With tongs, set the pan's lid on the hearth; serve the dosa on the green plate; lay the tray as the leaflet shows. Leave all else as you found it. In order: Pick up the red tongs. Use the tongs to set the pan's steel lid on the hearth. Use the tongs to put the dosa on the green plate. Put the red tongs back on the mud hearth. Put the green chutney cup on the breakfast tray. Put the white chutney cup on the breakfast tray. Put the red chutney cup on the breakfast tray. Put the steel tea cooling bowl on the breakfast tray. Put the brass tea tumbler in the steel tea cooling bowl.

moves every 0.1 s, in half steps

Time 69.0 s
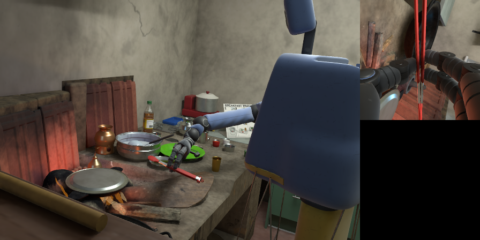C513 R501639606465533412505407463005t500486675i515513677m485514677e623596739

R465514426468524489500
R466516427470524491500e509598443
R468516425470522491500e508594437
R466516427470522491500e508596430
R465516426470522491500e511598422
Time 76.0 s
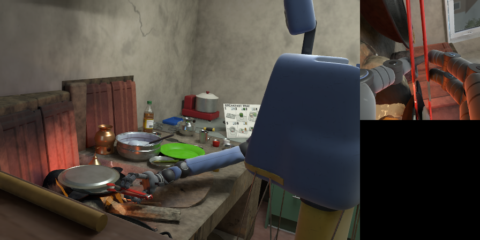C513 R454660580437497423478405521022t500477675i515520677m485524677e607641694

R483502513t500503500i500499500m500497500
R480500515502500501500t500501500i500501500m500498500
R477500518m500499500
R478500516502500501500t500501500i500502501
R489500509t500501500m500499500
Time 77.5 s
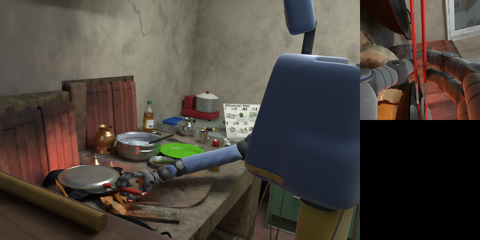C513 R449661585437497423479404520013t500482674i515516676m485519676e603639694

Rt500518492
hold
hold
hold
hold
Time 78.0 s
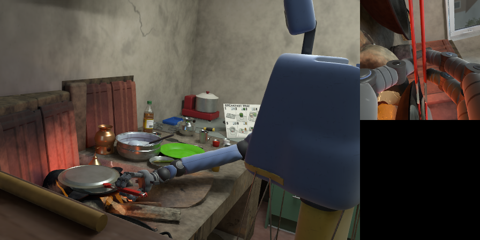C513 R449661585437497423480404520012t500482674i515515676m485518676e603639694

hold
R500496497
hold
hold
hold
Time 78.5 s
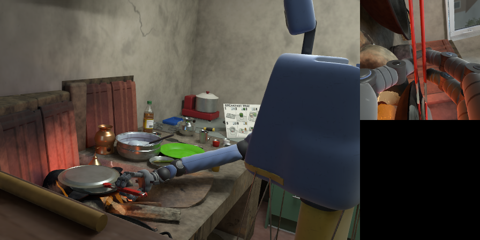C513 R449661585437497423480404520012t500482674i515515676m485518676e603639694

R504480501496500495500
R509460501493500490500e508494513
R510434503486500485500e510492517
R510416503482500480500e511492515
R505408503479500478500t500519492i500489496m500485494e506494512
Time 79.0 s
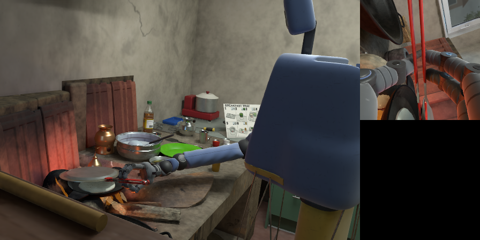C513 R450649587436497423470409529012t500482674i515514676m485518676e606638697

R499406502479498478500e499492509
R492406504481498479500e490490507
R488406506481500479500e487486508
R483410510480500480500e483486507
R480410515480498480500
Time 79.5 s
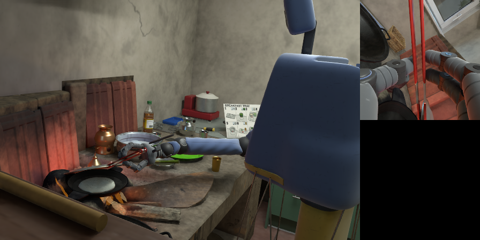C513 R448625589435495424454423545012t500482675i515514676m485517676e604635700

R474416523482498480500
R466420530482500480500
R461424534480500480500
R457428536480500480500
R453432538482500480500e464468506
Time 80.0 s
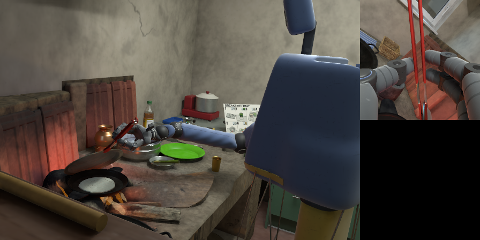C513 R439604598434493425441442557011t500483675i515514676m485518676e596630700

R451434541482500480500e461464506
R447438546481500479500e460468504
R447444546481500479500e461470499
R445448549481500479500e460468498
R444452551481500479500e460466498
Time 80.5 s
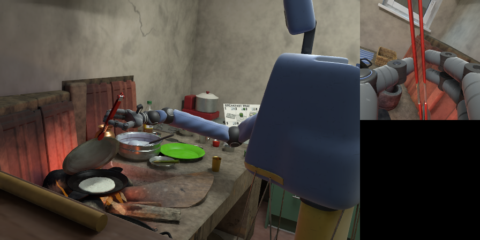C513 R426589611433493426432465564011t500483675i515514676m485518676e586621701

R441458551481500479500e456466496
R437462553482500480500e456464493
R436466555482502480500e456462493
R436470555481502479500e454462492
R435476557481502479500e455460490
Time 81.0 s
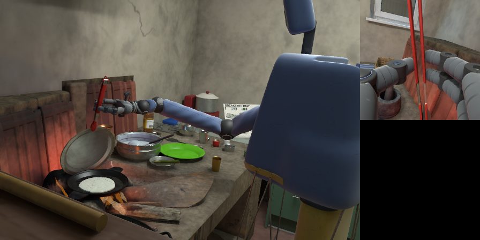C513 R409579626432492427428489568011t500483675i515514676m485518676e575611700

R436478555481500479500
R443470548484500481500
R455456539488502486500t500519491i500490497
R480426520493502493500t500519491i500489497m500484494
R508404506
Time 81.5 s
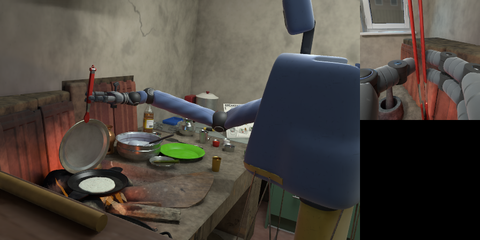C513 R396570639431492428428508569010t500485674i515515677m485518677e565600699

R542416500e513486527
R566444503i500487495m500482494e539510535
R591472511e561534539
R604486513e574544538
R609494512e582548537
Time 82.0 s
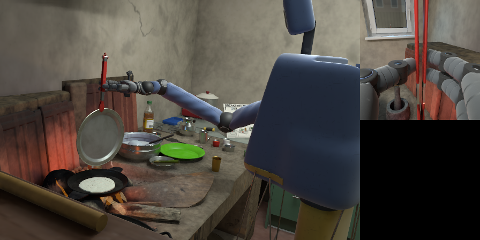C513 R415557641430493429429508570009t500485674i515515678m485517677e577605708

R612494509e582544534
R612494509e584540533
R612496509e586536532
R611496510e587532530
R609496512e588530528
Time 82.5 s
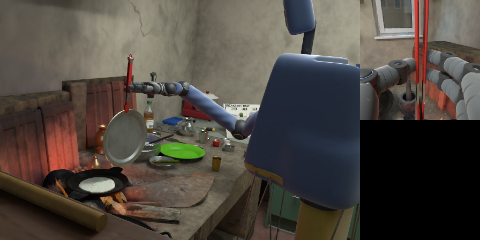C513 R445556644430493429429508570009t500485674i515515678m485517677e600616716

R609496516e589526527
R608496518e592522526
R603496525e593516528
R598498531e593510528
R594498540e596506527
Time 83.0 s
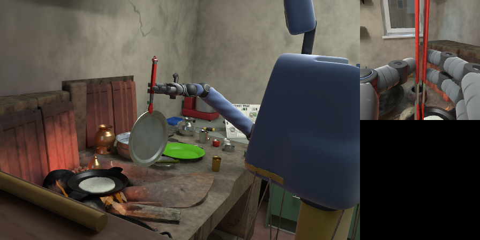C513 R473556651430493429429508570009t500485674i515516678m485517677e624621723

R592498546e597502525
R588500556e600498522
R583500562e600492522
R579502569e600488522
R577502575e598484521
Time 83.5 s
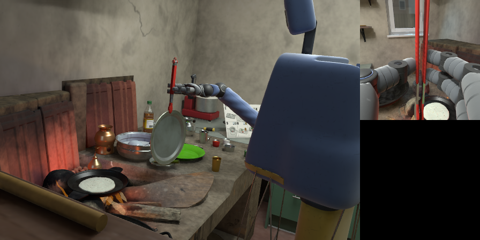C513 R496557666430493429429508569009t500485674i515516678m485517677e650620729

R575502581t500517492i500485494m500484493e596482517
R574502582e596478514
R573502584e595474512
R571502583e592472509
R571502583e589472507
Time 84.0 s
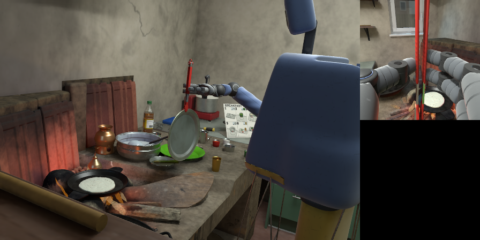C513 R517558688430493429428508569009t500485674i515515678m485517677e675614732

R573502584e587470506
R574502582e584466503
R573502584e579464503
R573502584e575462502
R573502584e570460501
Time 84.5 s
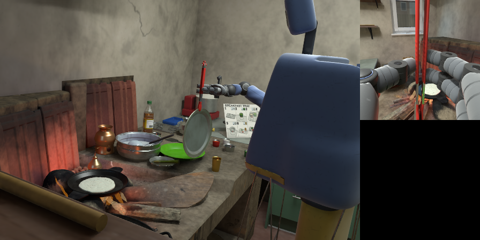C513 R534559708430493429428508569009t500485674i515515678m485517677e697605733

R569504586e563458501
R565504588e554456504
R560506592e544452507
R555506596e533450512
R549508599e523446516
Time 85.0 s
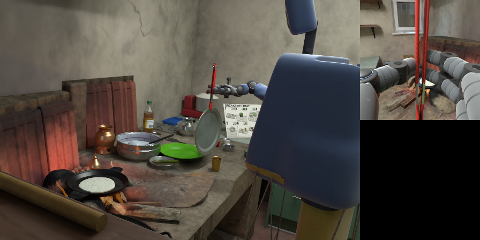C513 R553562734431492428428508569009t500485674i515515678m485517677e710593734

R545508601500500500500e513444519
R544508603e505438523
R542508599500500500500e499434526
R538506588e490438527
R531504577e483442527
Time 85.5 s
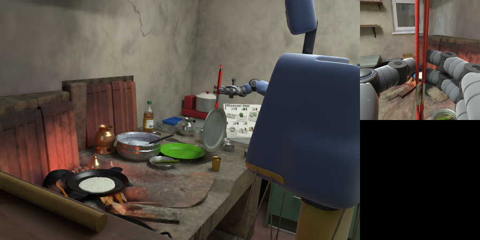C513 R564565759431492428428509569009t500485674i515515678m485517677e712579739

R528506567
R524504556
R521502550
R520500544
R519500543
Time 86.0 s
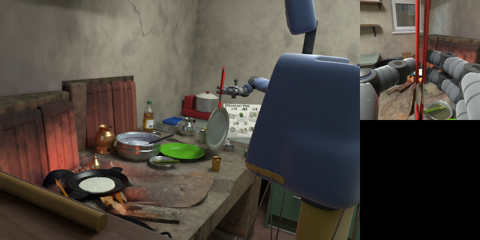C513 R572567777431492428428509569009t500485674i515515678m485517677e708566745

R518510540
R520522541e486436517
R517528534e492450511
R513528519e493472507
R507522505
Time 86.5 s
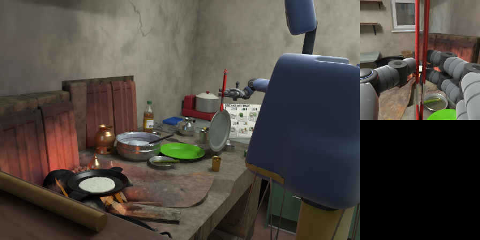C513 R576574787431492428428509569009t500485674i515515678m485517677e706554748

hold
hold
hold
hold
hold
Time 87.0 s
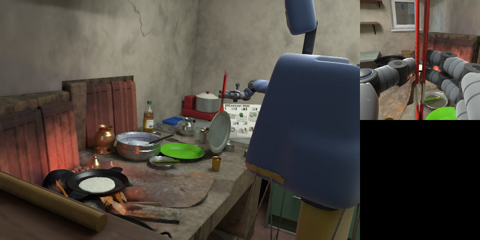C513 R577576788431492428428509569009t500485674i515515678m485517677e706554748

hold
R497494493
R499492492
hold
Rt500516493i500484493m500484492
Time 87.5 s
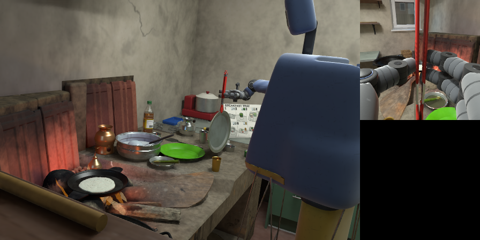C513 R577575787431492429428509569009t500485674i515516678m485517677e706554748

R499496494
hold
hold
hold
hold
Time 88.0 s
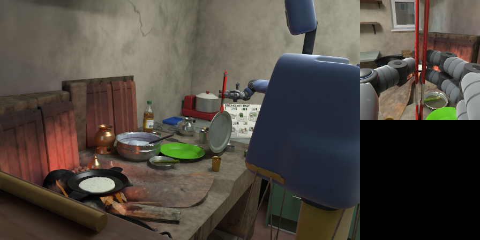C513 R577576787431492428428509569009t500484675i515515677m485516676e706554748

hold
hold
R501514491503500507500
R508532486508500513500
R525538471512500518500
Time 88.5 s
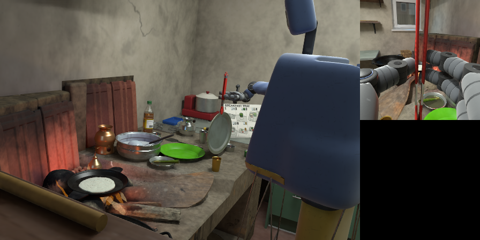C513 R577579787431491428428504569009t500484675i515515677m485516676e706556747

R543530457514500522500
R556522442516500522500
R563516437518500520500
R564514435517500517500
R560518437516500516500t500518492m500486494e553500474
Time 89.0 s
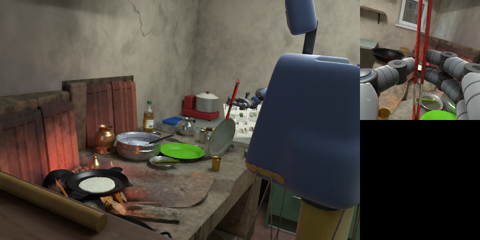C513 R591586773433490427429481568009t500484675i515515677m485515675e723560739

R560522437514500518500e542502479
R558528436516498519500e535498478
R558534436517498517500e533494482
R555538436516498516500e530492482
R551542438516498516500e532482483
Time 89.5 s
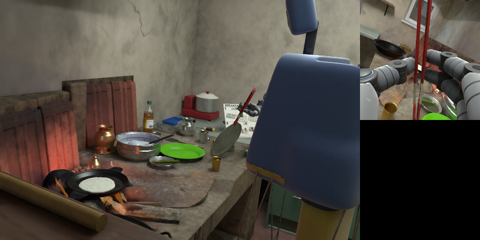C513 R608594759434490426434460564009t500484675i515515677m485515675e735563732

R546546439516498516500e529482484
R546546439516498516500e528480485
R549546439516498516500e530468482
R550550437516498516500e529462484
R549552439515500513500e528466488
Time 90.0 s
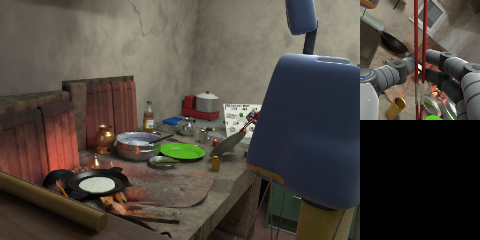C513 R621607746436490424441442557009t500484675i515515677m485516675e743559726

R546554442515500513500e521464491
R542558444516500516500e514464498
R538556451514500515500e507470500
R531552456513500512500i500486494m500486495e504474501
R528546461513500509500e502476504
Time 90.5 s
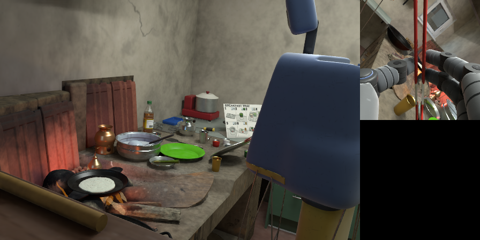C513 R633624735437491423451427548010t500483675i515515677m485516676e747553724

R523540465511500508500e498482506
R518534471510500507500e491494509
R515530472510500507500e487504511
R515534472509500509500e481514513
R516546467510500510500e474518519
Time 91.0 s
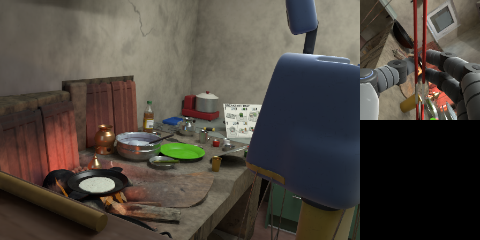C513 R639635729437493422458419541010t500483675i515515677m485516676e745552726

R517556466513500512500e470520521
R520566465515498513500e463518520
R520574465516498516500e461522524
R518582468519500518500e460530525
R515582472517500517500e456530523
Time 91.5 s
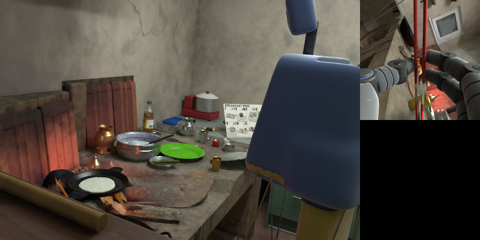C513 R645654723438494421470409530010t500483675i515515677m485516676e738558730

R513584475518500516500
R508582481518500516500
R508570486515500513500
R505552489512500511500
R503528492
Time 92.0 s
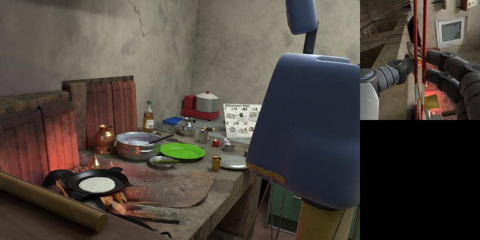C513 R648675720439496421484403517010t500483675i515515677m485516676e730566734

hold
hold
R499496494501500498500
hold
Rt500514494i500488495m500489496
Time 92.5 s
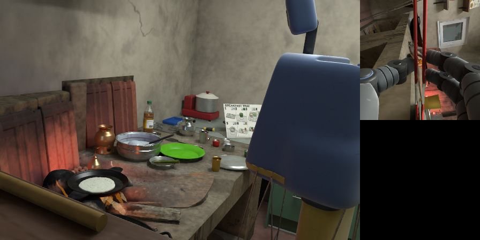C513 R648676719439497421484403516010t500483675i515515677m485516676e730567734

Rt500507497i500495498m500495498
Rt500499500i500501500m500501500
Rt500499500i500501500m500502500
Rt500501499m500501500
Rt500501499i500500499m500502500
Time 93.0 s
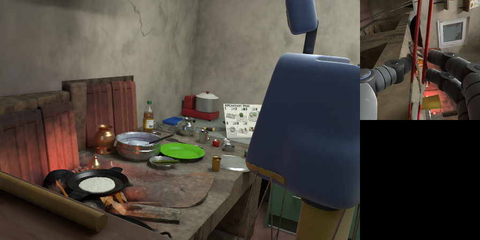C513 R648676719439497421484403516018t500478677i515518678m485519676e730567734

Rt500501499i500500499m500502500
R502496494t500502499
R506496492t500504498
R512496484
R518496478t500505498i500497499
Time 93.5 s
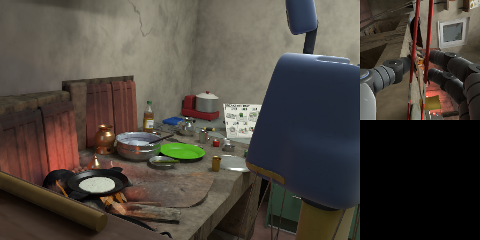C513 R649676718439497421484403516022t500477676i515521678m485522677e731566733

R521496474t500505498m500498499
R523494475t500506498i500496499
R522494476m500498499
R518496478t500506498i500495498m500498499
R509496484
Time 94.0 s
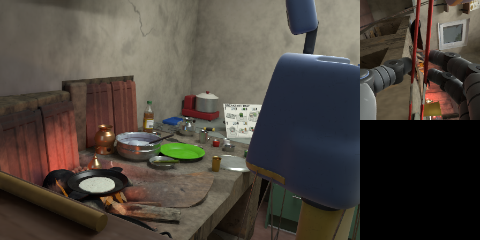C513 R655676713439497421484403516020t500478675i515520677m485521676e735564731

hold
Rt500505499i500496499m500498500
R498498496
Rt500505499i500496499
hold
